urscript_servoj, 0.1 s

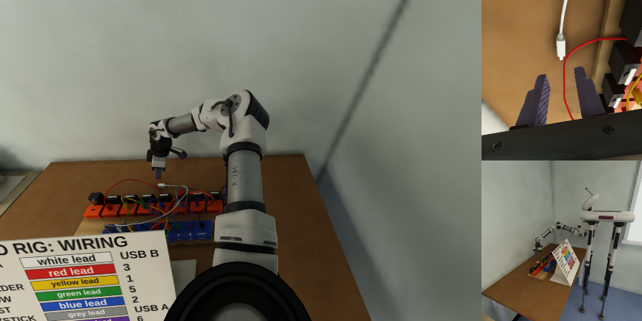R joints 8 108 -124 82 -47 47 131, 759 320 889, -6 33 -94, -98 -18 0, 30. Torso joints 690. Base. Camera 251 -3 1482, 69 -3 -72, -4 -100 0
servoj([0.1458, 1.8775, -2.1632, 1.4248, -0.8267, 0.8174, 2.2804])
rq_move(186)
set_torso([0.690])
set_base([0.000, 0.000, 0.0000])

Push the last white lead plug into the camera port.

servoj([0.1512, 1.8746, -2.1760, 1.4654, -0.8972, 0.7487, 2.4728])
